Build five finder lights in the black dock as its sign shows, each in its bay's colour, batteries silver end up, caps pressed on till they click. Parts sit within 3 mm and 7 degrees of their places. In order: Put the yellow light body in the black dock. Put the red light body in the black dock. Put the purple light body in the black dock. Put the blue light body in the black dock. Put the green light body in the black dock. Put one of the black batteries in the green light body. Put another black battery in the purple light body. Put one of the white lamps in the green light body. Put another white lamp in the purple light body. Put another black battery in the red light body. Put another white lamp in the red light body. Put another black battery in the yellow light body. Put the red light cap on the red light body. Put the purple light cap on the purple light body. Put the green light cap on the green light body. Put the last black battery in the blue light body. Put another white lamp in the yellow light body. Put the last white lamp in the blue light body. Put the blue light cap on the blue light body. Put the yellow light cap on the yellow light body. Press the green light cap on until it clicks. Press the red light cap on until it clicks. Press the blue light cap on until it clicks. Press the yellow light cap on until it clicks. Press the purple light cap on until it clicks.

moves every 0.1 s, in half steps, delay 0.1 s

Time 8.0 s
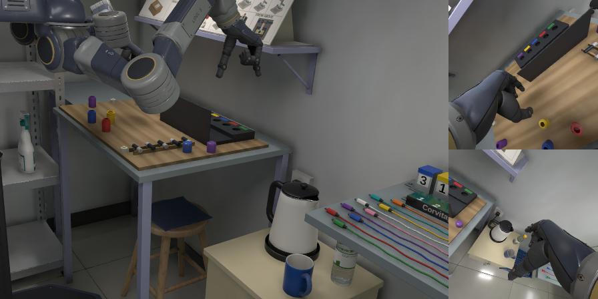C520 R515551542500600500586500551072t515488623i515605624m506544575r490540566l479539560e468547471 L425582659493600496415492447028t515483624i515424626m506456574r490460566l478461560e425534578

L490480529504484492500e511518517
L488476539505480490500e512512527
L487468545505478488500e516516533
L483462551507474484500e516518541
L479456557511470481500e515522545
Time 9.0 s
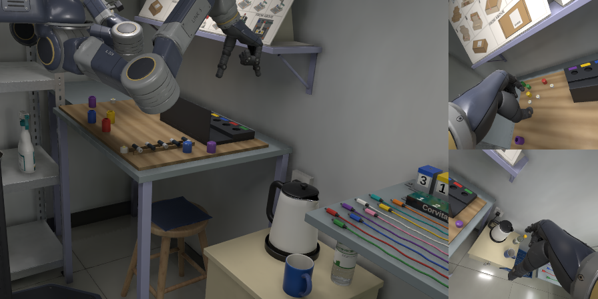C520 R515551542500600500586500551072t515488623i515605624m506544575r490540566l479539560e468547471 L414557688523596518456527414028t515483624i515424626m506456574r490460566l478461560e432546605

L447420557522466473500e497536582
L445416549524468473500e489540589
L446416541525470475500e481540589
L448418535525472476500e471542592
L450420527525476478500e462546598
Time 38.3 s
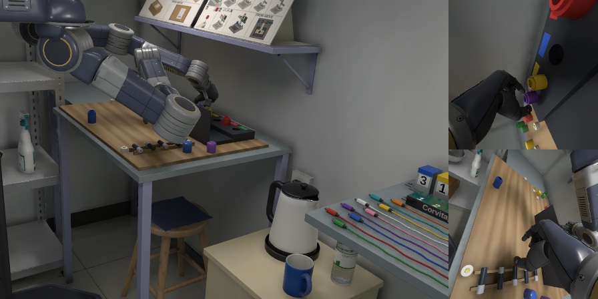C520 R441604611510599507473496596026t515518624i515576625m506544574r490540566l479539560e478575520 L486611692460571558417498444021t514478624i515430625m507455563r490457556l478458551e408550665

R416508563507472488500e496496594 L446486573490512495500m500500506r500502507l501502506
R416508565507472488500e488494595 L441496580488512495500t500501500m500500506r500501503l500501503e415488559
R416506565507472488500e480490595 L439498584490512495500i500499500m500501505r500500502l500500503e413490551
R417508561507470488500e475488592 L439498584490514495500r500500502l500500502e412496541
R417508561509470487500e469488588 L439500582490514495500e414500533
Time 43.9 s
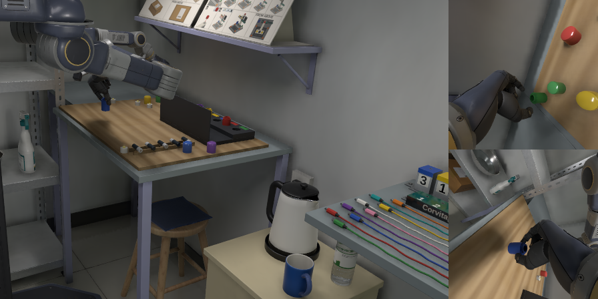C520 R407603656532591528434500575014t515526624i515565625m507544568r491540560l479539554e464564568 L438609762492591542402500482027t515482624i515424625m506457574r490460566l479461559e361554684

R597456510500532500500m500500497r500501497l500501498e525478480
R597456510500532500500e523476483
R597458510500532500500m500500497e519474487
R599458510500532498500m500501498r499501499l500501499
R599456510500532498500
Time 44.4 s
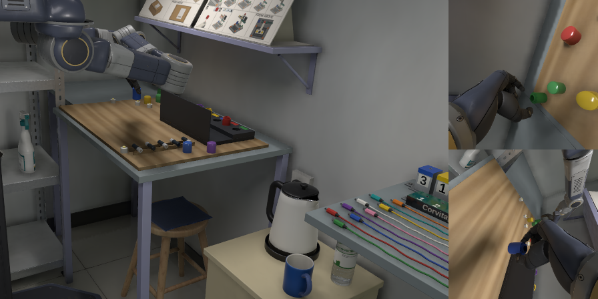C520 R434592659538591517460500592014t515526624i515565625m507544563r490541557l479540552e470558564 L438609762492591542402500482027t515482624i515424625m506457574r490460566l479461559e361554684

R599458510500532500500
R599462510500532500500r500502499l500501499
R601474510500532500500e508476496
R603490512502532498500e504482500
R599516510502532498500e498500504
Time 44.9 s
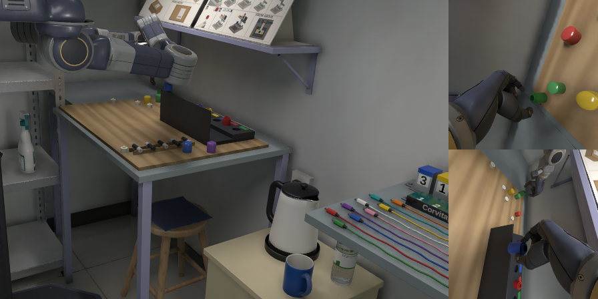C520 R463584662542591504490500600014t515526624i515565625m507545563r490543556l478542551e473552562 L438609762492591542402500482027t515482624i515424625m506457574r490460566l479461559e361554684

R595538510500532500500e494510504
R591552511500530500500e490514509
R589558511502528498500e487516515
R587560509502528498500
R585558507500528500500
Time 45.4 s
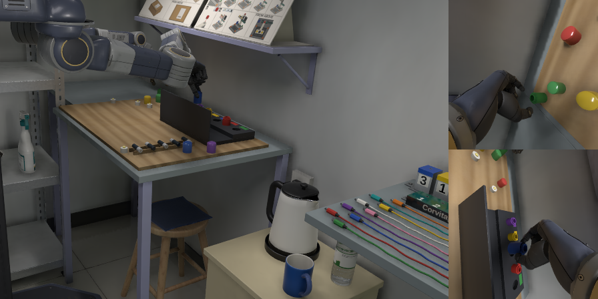C520 R489598665541591492519500598014t515526624i515565625m507545563r490543556l478542551e470556565 L438609762492591542402500482027t515482624i515424625m506457574r490460566l479461559e361554684

R570550506500524500500
R554540505502518498500t502512497
R534526504502510498500
R518514501502506500500
R508506498 L498496496
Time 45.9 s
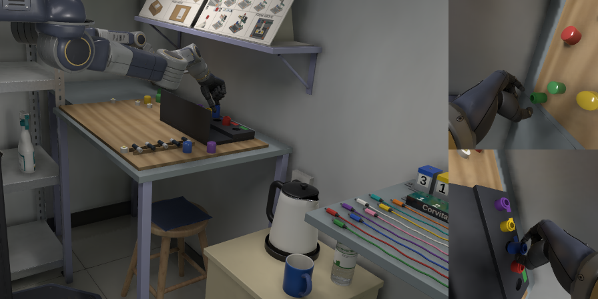C520 R503608667539591486534500594014t516526624i515565625m507545563r490543556l478542551e465558571 L438609762492591542402500482027t515482624i515424625m506457574r490460566l479461559e361554684

hold
hold
hold
hold
hold
R498496496
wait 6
R498500500500500498500 L500516496t500499500i500501500
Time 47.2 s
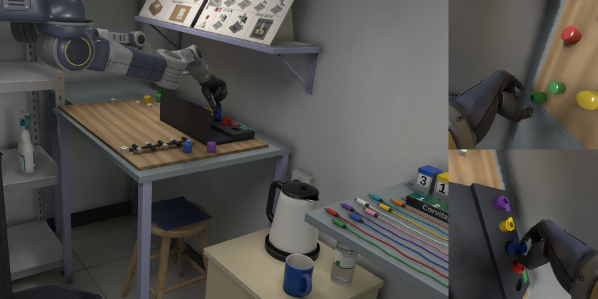C520 R503608667539591486534500594014t516526624i515565625m507545563r490543556l478542551e465558571 L438609762492591542402500482027t515482624i515424625m506457574r490460566l479461559e361554684

R498504504 L500534494
R498506502 L500538496
R500506498 L500528496
R500508496 L500516496
R498510494 L500506496
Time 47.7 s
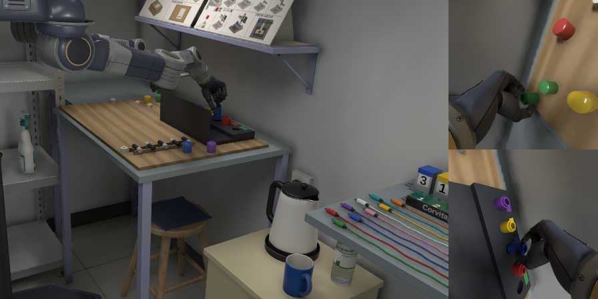C520 R503610668540591486534500594014t516526624i515565625m507545563r490543556l478542551e463558572 L438618762492591542402500482026t515482624i515425625m506457574r490460566l479461559e362559683

L498500496
hold
L498498496
hold
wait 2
R498508496
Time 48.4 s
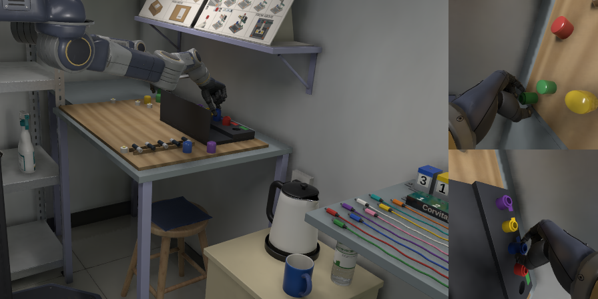C520 R503611668540591486534499594014t516526624i515565625m507545563r490543556l478542551e463559572 L438618762492591542402500482026t515482624i515425625m506457574r490460566l479461559e363559683

R498518496
R498516496
R500506496
R500500496
hold
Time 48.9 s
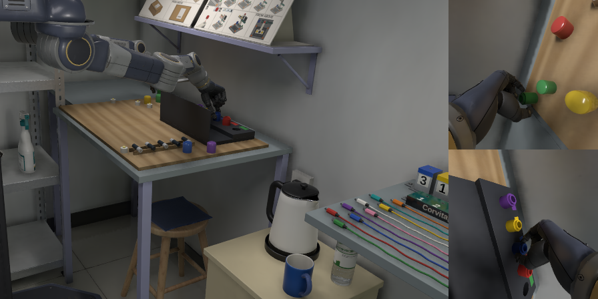C520 R503614668540591486534500594014t516526624i515565625m507545563r490543556l478542551e462560572 L438618762492591542402500482026t515482624i515425625m506457574r490460566l479461559e363559683

hold
R498498496500498500500t501506499i501494499 Lt500495500i500505500
Rt500499500i500499500 L500496496500498500500
Rt500498500i500501500 Li500505500
R500496496t500497500i500503500 Lt500496500i500505500
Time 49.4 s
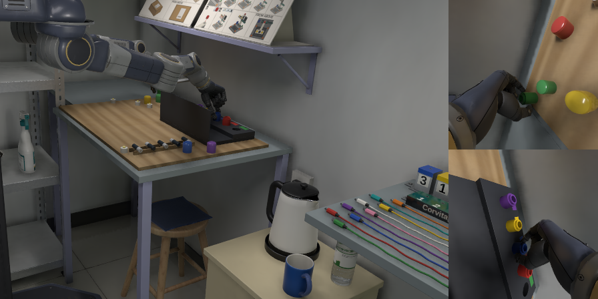C520 R503614668540591486533500594016t516525624i515566626m507545563r490543556l478542551e462560572 L438618762492591541402500481020t515478624i515428625m506457574r490460566l479461559e363559683

R498480494t500497500i500504500 Li500505500
R495460490502504502500t500493500i500509500m500499503r500499502l500499501 Lt500496500i500505500
R488446475506506508500t500495500m500499506r500496504l501497503e531484476 Lt500496500i500506500
R481438455509508514500m500500506r500499505l501498505e547486449 L500494494t500497499i500504499
R474440431513512519500m500500506r500499503e554500429 L502480492t501493498i501508497m500500498r500499498l500500499
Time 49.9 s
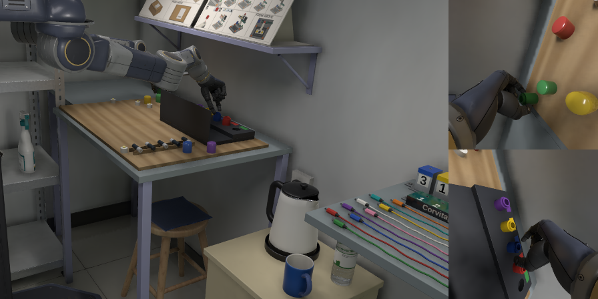C520 R501606664536592488536498593027t515518624i515575626m507544567r490541559l478539553e469557565 L438618762492591541402500481015t515475625i515433626m506457574r490460566l479461559e362559683

R465442418518516525500m500500505r500501505l500500502e551512415 L503460488500502500500t501489497i502511496m501500497r500500497l500500497
R463446412520518529500m500499504l500500502e543516413 L514446471i501510497l501500497e486468505
R461450412520518529500 L529444450m500500497r500500497e486462507
R461458412518516527500r500500502l500500502 L544456431i501510498m500500497r500500497l501499498e492462504
R463472412518516527500 L555472417m500500497l500500498
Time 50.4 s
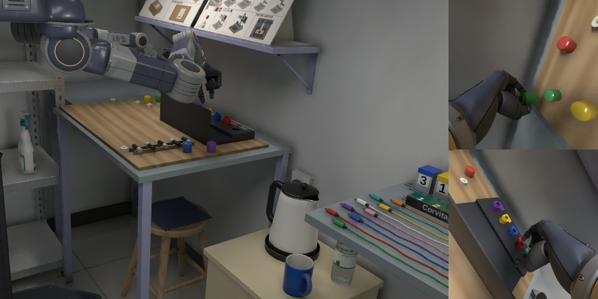C520 R491591643513599502551492586027t515518624i515576626m507543574r490541564l478539557e480562541 L443607755492591542402500482014t516474624i515434625m506457570r490460562l479460556e358550685

R463488414520516529500r500499501l501500502 L561482410m500500497r500500497l500500498
R463502414520516529500r500499501 L563486408t500490498m500500497l500500498e524480501
R463516412518518529500 L563488408e528476498
R463528412518518529500 L561490406m500500497r500499498l500499498e538480498
R463546412518516527500 L561488408
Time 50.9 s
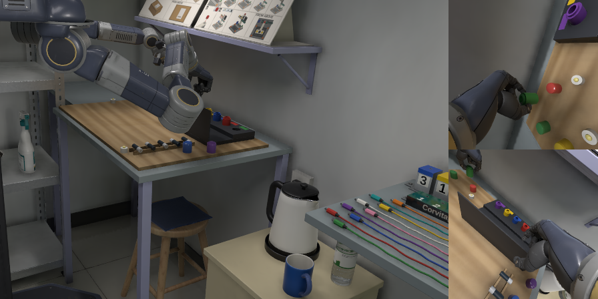C520 R480591621489597520566492575027t515518624i515576626m507543574r490540566l479539559e475580517 L460603730492591542402500482013t515474624i516434625m507457566r490460559l478460553e364544685

R461560414518516527500 L561488408
R461564416518516527500e390594408 L561488408m500499499r500499499l500499499e556488491
R463562420518514525500e369584418 L561490410e561486486
R468552432515512521500e368566440 L561490410e565490482
R475542445513510517500e384546463 L561490408m500499499r500499499e567494478
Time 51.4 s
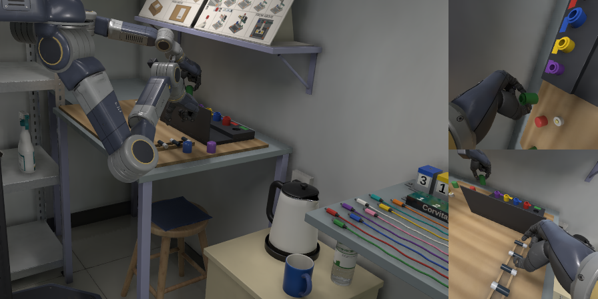C520 R469607599471587540577497563027t515518624i515576626m507543574r490540566l479539559e443604494 L477600705492591541402499482014t515474624i516434625m507456563r490459557l478458551e380541682

R484530461507508512500e418526477 L561494410e569498474
R491518477504504508500e453510489 L561496410e572500468
R495508488 L561498410e572502464
L561500410502500498500e574504458
L561500408e573504452
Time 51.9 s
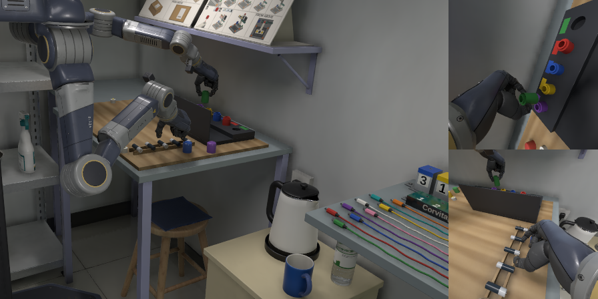C520 R466612592466582546580500560027t515518624i515576626m507543574r490540566l479539559e430607491 L494599680492591541402500482014t515474624i516434625m507455562r490458556l478458551e399540673

L559498410e573504444
L559498410e570506436
L559500410e570506430
L559504410e565508422
L557512416
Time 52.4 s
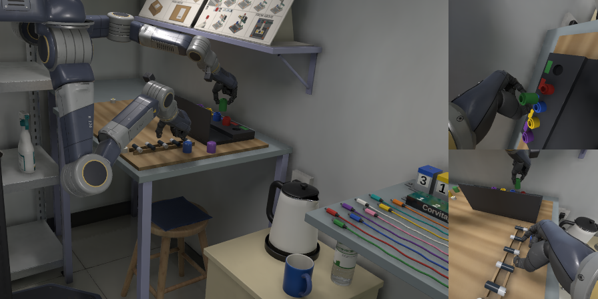C520 R466612592466582546580500560027t515518624i515576626m507543574r490540566l479539559e430608491 L512600655492590542402500482014t515474624i516434625m507455562r490458556l478458551e418542655

L542526435
L527538456
L515534475
L505522488
hold
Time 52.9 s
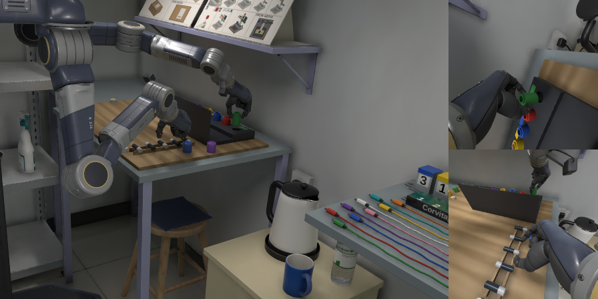C520 R466612592466582546580500560027t515518624i515576626m507543574r490540566l479539559e431608491 L521608642492590542402500482014t515474624i516434625m507455562r490458556l478458551e425547641

hold
hold
L498498500
hold
R496500502
hold
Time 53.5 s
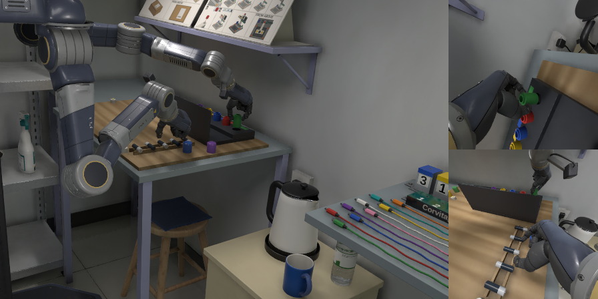C520 R466612592466582546580500560027t515518624i515576626m507543574r490540566l479539559e430608491 L522608641493590542402500482014t515474624i516434625m507455562r490458556l478458551e426548641

hold
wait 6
L494500502
L494500504
hold
hold
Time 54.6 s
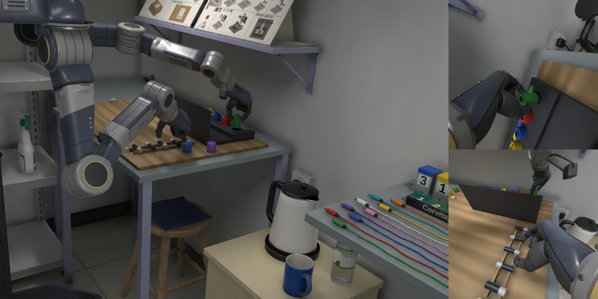C520 R466612592466582546580500560027t515518624i515576626m507543574r490540566l479539559e430608491 L521609642493590542402500482014t515474624i516434625m507455562r490458556l478458551e425548642

R498500500
Rt500501500i500497500
R490506509500502500500t500505500i500494499 L498502500
R483516519 L498508502498500502500
R479524525t500504500i500495500 L498510502
R479530525t500504500 L498510500
R485532517500502500500i500497500 L498512500
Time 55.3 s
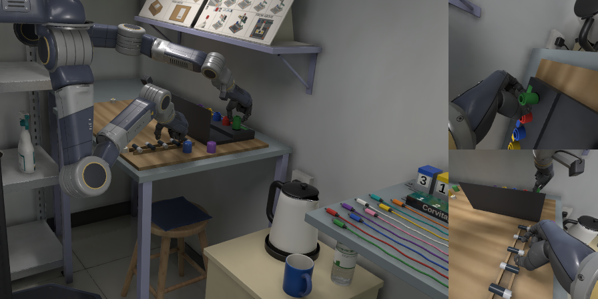C520 R463616597466582546581500559019t516522624i515570625m507543574r490540566l479539559e427610494 L521611642492591541402499482014t515474624i516434625m507455562r490458556l478458551e426549641

R492528504t500504500 L498512500
R496520500i500496499 L498510498
R498512500t499500500i499500500 L496510500
Rt500502500i500499500 L496510500
R498500500t499500500i500501500 L496506502
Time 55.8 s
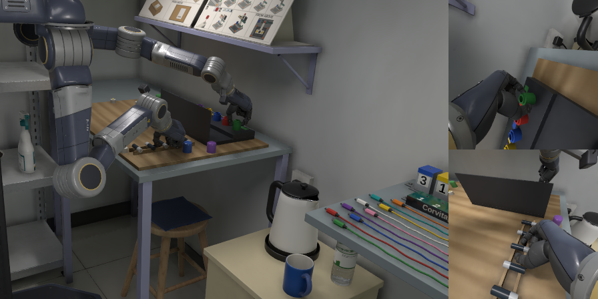C520 R462622598467582547581500558014t515526624i515567625m507543574r490540566l479539559e426610492 L521614642492591541402499482014t515474624i516434625m507455562r490458556l478458551e426551640

Rt500503500i500498500
Rt501507499i501493499m500500498r500500498l500500499
Rt500499500i500500501m500500499r500500499
Rt500498500m499500501r500500501l500500501
Rr500500501l500500501
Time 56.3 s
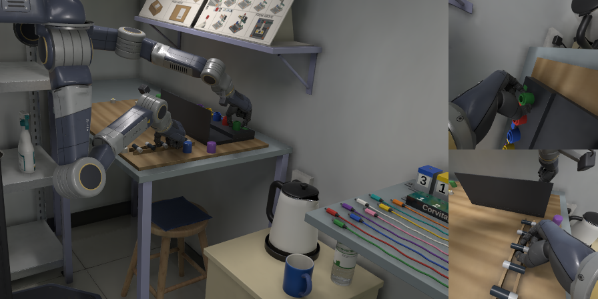C520 R462622598467582547581500558010t515529624i516564625m507543573r490540565l479539558e426610492 L521615642492591541402499482014t515474624i515434625m507455562r490458556l478458551e426551640

hold
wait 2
Rt500505500i500493499 L498500500500498500500t500493499i501507498
R498500498502500498500 Lt500498500i500502500
Ri500493499 Lt500501500i500499500
Rt499504500i500496500 L496496500t500502500i500497500
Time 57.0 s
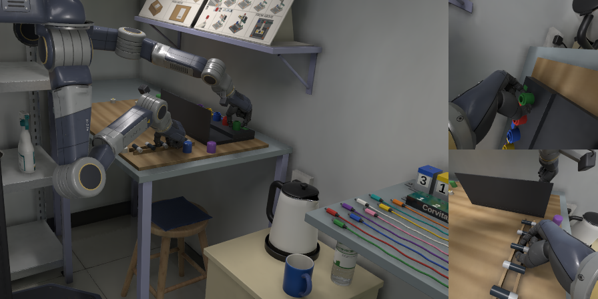C520 R462622598467582547581499558006t515531624i516561625m506543574r490540566l479539559e425609492 L522615642491591541402499481016t515475624i515433626m507455562r490458556l478458551e426551639

Rt500503500i500501500 L494482500t500503500i500496500
Rt500504500 L488466503498500498500t500505500i500494500m500500501r500500501l500500501e493476520
R496498500t500501499i500497499 L471454510494496496500t500505500i500493500m500501505r500500503l501502503
R496496500t500504498i501492498m500500498r500500498l500500499 L449450515490492497500t500504500m500502507r500501504l501503504
R496482502t501506498i502489497m501500497r500500497l501500497 L427454522486488495500m500502508r500502507l501502506
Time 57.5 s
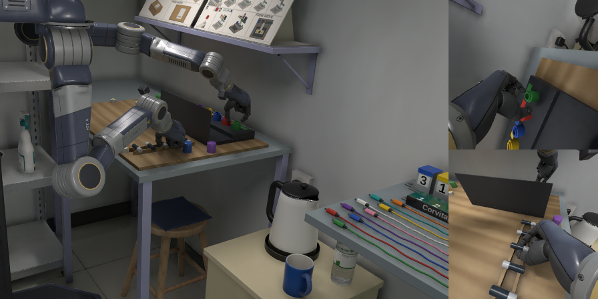C520 R462622598467582547581499558003t515534624i516560625m506543574r490540566l479539559e425609492 L517607643492592538402500479025t515480624i515426626m507456566r490458558l478460553e421545649

R500466504498498498500t501507498m501500497 L413458527482484493500m500500506
R511456509495492490500t501508498i501493498m500500497r500500497l501501497 L408462530480484493500t500501500m500500504r500501504l500500503
R517454517497486482500m500500497r500500497 L409462527480484493500r500500502l500500502e426480575
R523458523497482476500m500500497l500500498 L409464527480482493500m500500501r500500502
R529462524496480472500m500500497r500500497l500500498 L409462527482482493500
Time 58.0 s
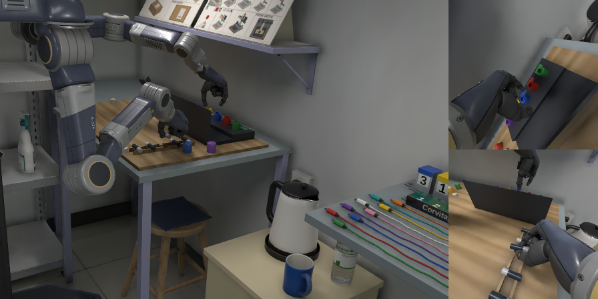C520 R465613601472586543576493564002t515534624i516558625m506543569r491540561l479540555e436607497 L494597650495598521406502466026t515482624i515424626m507457573r490460565l479461559e401540672

R530464526498478470500 L407466528482482493500m500500501
R530464526498478472500m500500497r500500497l500501498 L409470527480484493500
R530464526498480472500 L419478523482486495500
R529464524498480470500m500500497r499501498l500501498 L435486518486488497500
R527464524498480472500 L457492511490492499500
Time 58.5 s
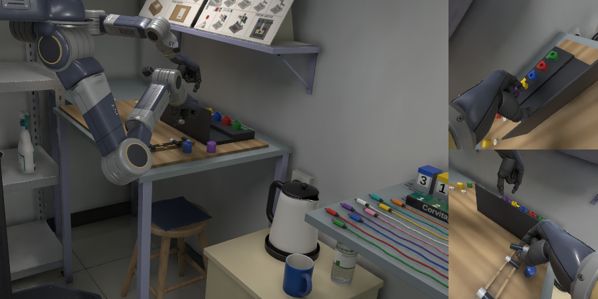C520 R474603608488593536557477579002t515534624i516558625m507544565r491540558l479540553e456597500 L471589657499600504412502452027t515482624i515424626m507457574r490460566l479461559e378542683

R529466524498480472500 L474494506494496498500
R529466524498480472500m500501499r500502499l500501499 L486498503498498500500
R529466522496480472500
R529466524496480470500 L498498498
R529466524498478470500
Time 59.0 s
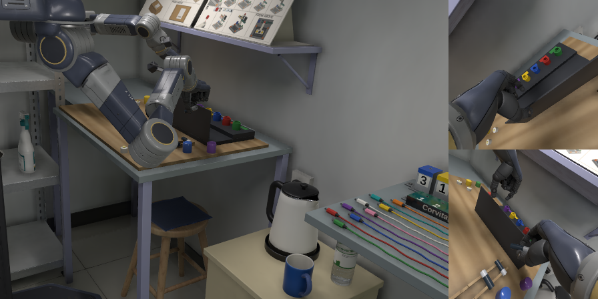C520 R484594615507594532533468589003t515534624i516558625m507545563r490542556l478542551e469585505 L466589658500600500414500449027t515482624i515424626m507457574r490460566l479461559e374542684

R527466524498478472500
R529472522498480472500
R529484522498480472500e514484507 Le502480500
R529496522496480472500e521472511
R527506524496480472500e521472509
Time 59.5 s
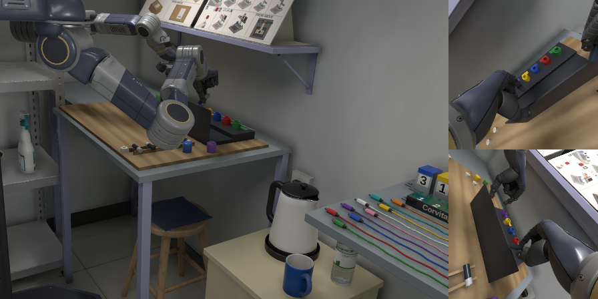C520 R493587622526591533505465593003t515534624i516558625m507545563r490542556l478542551e476576508 L466588658500600501414500449027t515482624i515424626m507457574r490460566l479461559e374540684

R529514522498480470500
R529520522498478470500
R529520522496478472500
R529522522496480472500
R529520522498480470500
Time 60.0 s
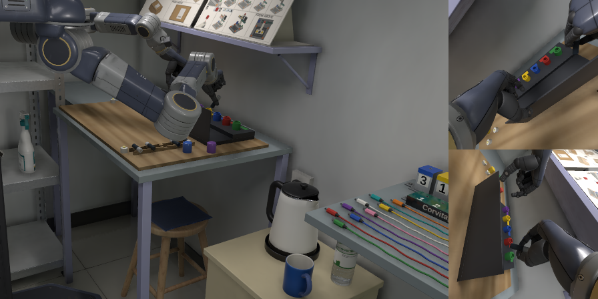C520 R503592629542583537477471593003t515534624i516558625m507545563r490542556l478542551e479573512 L466588658500600500414500449027t515482624i515424626m507457574r490460566l479461559e374540684

R527520522498478470500
R529520522496480472500
R529522522496480472500
R529522522498478470500e504496526
R529522522498478470500
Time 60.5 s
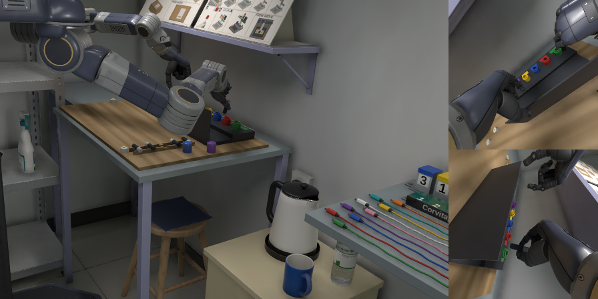C520 R512598636555571544452483586003t515534624i516558625m507545563r490542556l478542551e480571517 L466588658500600500414500449027t515482624i515424626m507457574r490460566l479461559e374540684

R529520520496480472500
R525518517497482476500
R519512513499486480500
R512508507499490486500
R506504504500494492500
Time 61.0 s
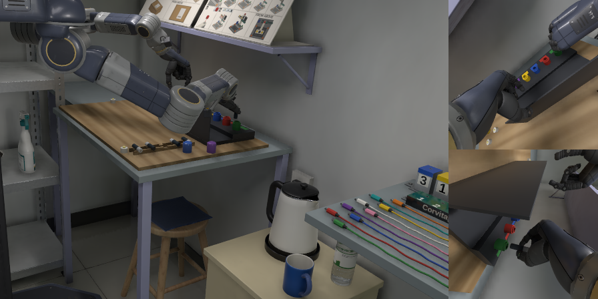C520 R519602642562559552437498577003t515534624i516558625m507545563r490542556l478542551e479574524 L466588658500600500414500449027t515482624i515424626m507457574r490460566l479461559e374540684

hold
R498498500t502508498
hold
hold
hold
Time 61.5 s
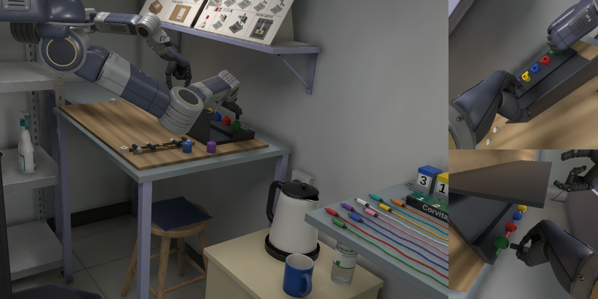C520 R520603642562558553435499576003t516534624i516558625m507545563r490542556l478542551e479574525 L466588658500600500414500449027t515482624i515424626m507457574r490460566l479461559e374540684

hold
R498498496 L500500498
R500496496 L500500496
hold
hold
hold
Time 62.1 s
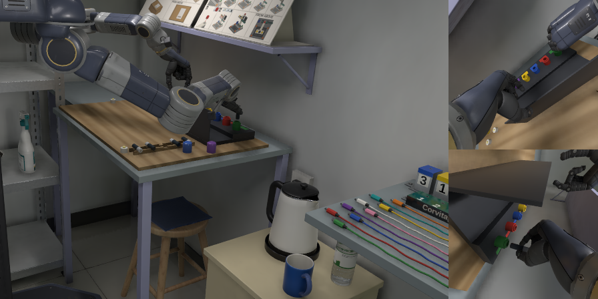C520 R520602642562558553435499576003t516534624i516558625m507545563r490542556l478542551e479574524 L467589658500600500414500449027t515482624i515424626m507457574r490460566l479461559e375540684

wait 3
R496502498
R494504496
R494506496
R496506498
R498508498
R498510498
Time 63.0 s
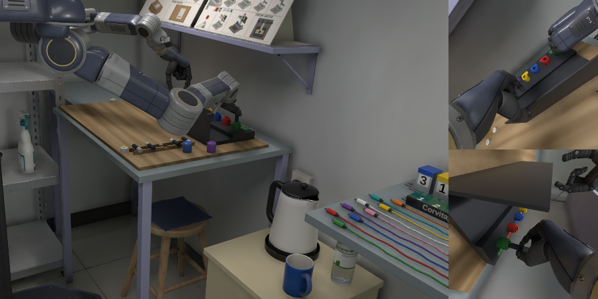C520 R520604642562558553435499576003t516534624i516558625m507545563r490542556l478542551e478575524 L467589658500600500414500449027t515482624i515424626m507457574r490460566l479461559e375540684

hold
hold
R500502498498500500500
hold
hold
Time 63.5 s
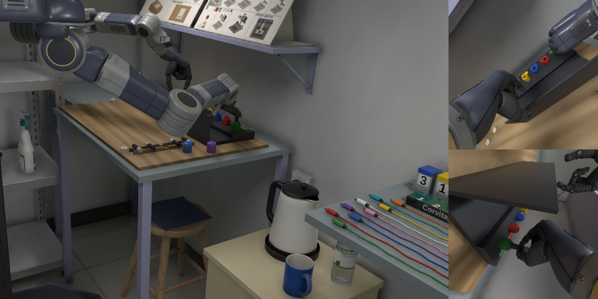C520 R520605642562558553435499576002t515534624i516558625m507545563r490542556l478542551e478575524 L466589658500600500414500449027t515482624i515424626m507457574r490460566l479461559e375540684

R498502498
hold
hold
R498494498
R498488498
R498488498
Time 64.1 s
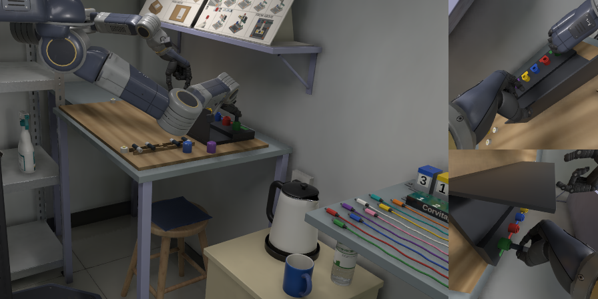C520 R520604642562558553435500576003t516534624i516558625m507545563r490542556l478542551e478575524 L467589658500600500414500449027t515482624i515424626m507457574r490460566l479461559e375540684

R498490498
hold
hold
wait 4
R500500498502500498500
R500502500
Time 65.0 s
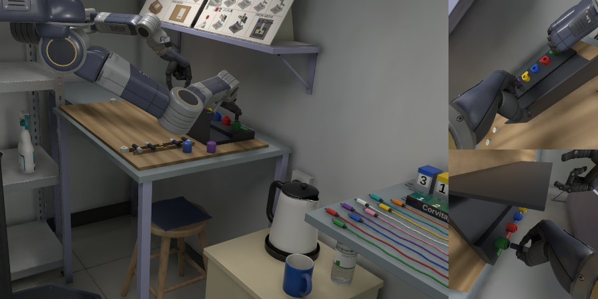C520 R520603642562558553435500576003t516534624i516558625m507545563r490542556l478542551e478575524 L467589658500600500414500449027t515482624i515424626m507457574r490460566l479461559e375540684

R500504500
R498504500502500500500
R498506498
R498508496e500500502
hold
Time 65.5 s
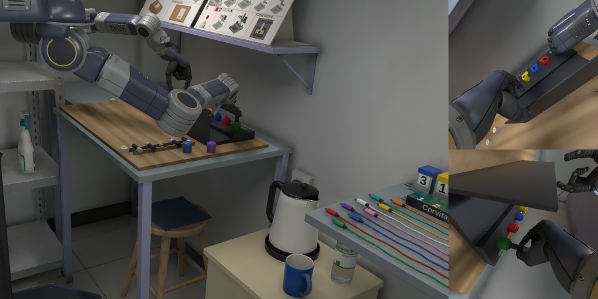C520 R520605642562557554435499576003t516534624i516558625m507545563r490542556l478542551e478576524 L467589658500600500414500449027t515482624i515424626m507457574r490460566l479461559e375540684

R500500498
hold
hold
R496506498
R496516498
